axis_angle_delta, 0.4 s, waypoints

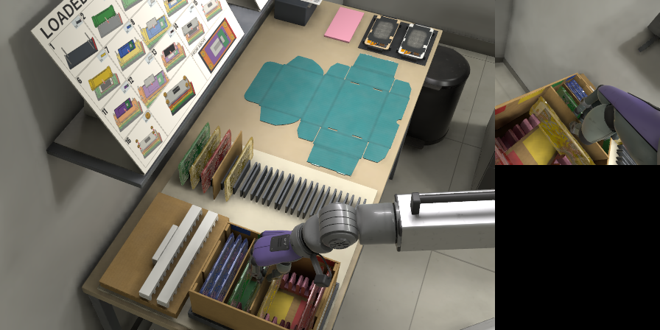R 649 476 127, 5 2 -100, 84 54 5, 0, tips 15 42 121, 23 59 122, 6 54 123, -8 29 64, -17 31 56. Base. Camera 292 946 1205, 42 -48 -77, -76 -65 0

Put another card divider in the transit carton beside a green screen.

position: 0.0 0.1 -0.2; thumb: 0.0 0.0 0.0; index: 0.0 0.1 0.0; middle: 0.0 0.1 0.0; ring: 0.0 0.0 -0.1; little: 0.1 0.0 0.1
base: 0.0 0.0 0.0
